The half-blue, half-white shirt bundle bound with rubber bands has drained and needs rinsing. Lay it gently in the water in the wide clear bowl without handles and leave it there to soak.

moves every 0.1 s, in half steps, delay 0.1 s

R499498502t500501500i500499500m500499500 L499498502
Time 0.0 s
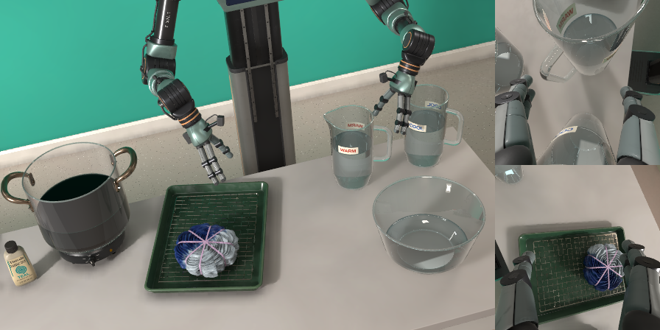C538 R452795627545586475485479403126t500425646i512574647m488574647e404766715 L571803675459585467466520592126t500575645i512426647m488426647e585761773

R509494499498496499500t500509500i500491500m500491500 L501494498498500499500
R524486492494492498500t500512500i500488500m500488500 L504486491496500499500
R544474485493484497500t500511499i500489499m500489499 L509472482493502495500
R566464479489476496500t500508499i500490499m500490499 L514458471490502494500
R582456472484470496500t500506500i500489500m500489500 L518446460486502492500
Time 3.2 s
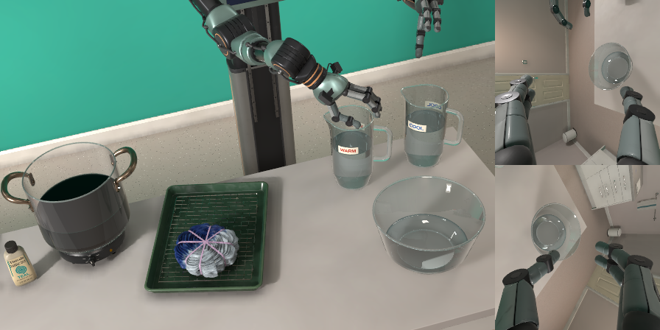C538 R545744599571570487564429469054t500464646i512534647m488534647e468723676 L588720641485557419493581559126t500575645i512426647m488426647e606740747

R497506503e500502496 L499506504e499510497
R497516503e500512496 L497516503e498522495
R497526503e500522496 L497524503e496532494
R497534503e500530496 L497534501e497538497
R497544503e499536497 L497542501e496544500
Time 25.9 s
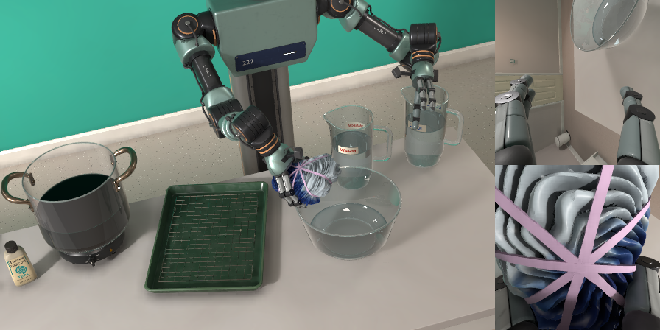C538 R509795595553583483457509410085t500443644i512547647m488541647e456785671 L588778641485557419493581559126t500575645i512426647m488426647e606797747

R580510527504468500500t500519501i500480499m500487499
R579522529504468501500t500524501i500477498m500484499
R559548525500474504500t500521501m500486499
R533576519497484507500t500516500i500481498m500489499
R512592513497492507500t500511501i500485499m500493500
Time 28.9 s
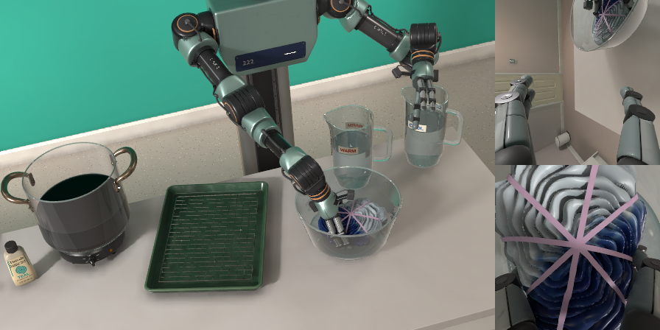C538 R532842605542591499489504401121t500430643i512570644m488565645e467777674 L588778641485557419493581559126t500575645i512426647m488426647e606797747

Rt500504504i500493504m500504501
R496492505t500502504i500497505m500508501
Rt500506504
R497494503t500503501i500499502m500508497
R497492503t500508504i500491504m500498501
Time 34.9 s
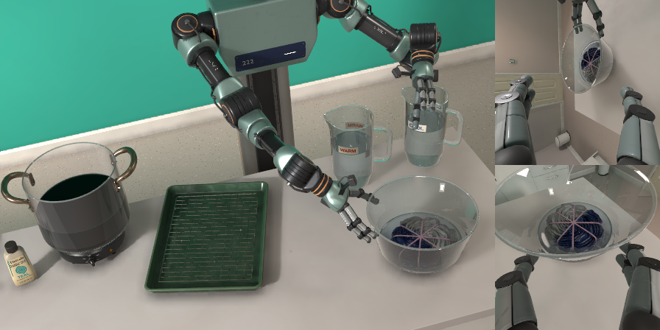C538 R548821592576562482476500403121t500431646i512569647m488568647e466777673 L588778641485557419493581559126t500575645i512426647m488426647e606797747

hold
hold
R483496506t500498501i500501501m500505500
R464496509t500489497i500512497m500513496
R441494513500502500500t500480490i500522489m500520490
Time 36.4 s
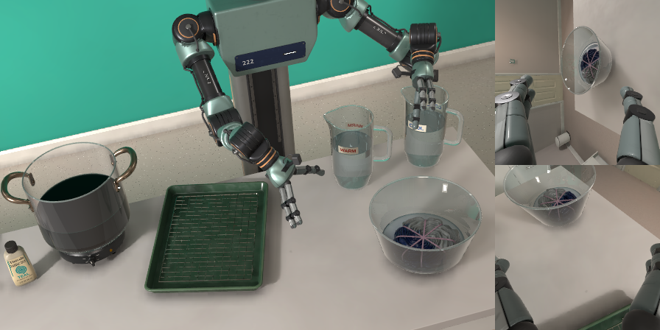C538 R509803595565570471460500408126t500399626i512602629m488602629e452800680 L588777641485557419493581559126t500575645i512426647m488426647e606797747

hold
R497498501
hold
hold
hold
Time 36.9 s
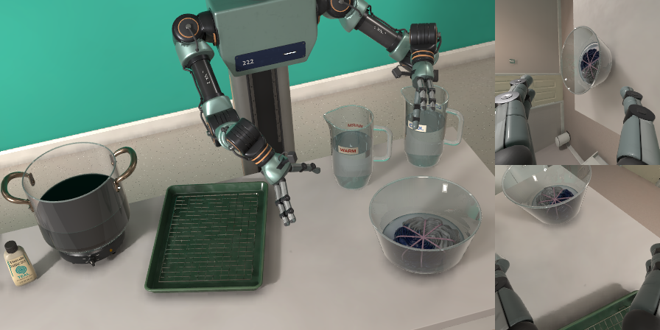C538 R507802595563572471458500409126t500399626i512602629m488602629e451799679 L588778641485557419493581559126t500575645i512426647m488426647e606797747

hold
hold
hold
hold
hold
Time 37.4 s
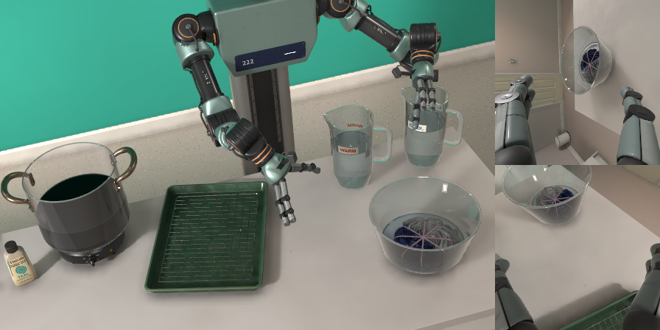C538 R507802595563572471458500409126t500399626i512602629m488602629e451799679 L588778641485557419493581559126t500575645i512426647m488426647e606797747

hold
hold
hold
hold
hold
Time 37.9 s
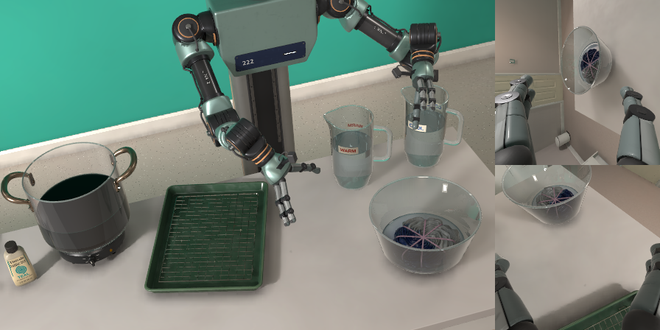C538 R507802595563572471458500409126t500399626i512602629m488602629e451799679 L588778641485557419493581559126t500575645i512426647m488426647e606797747

hold
hold
hold
hold
hold
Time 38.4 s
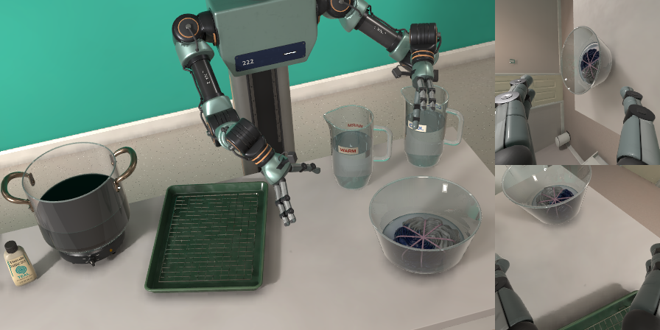C538 R507802595563572471458500409126t500399626i512602629m488602629e451799679 L588778641485557419493581559126t500575645i512426647m488426647e606797747

done
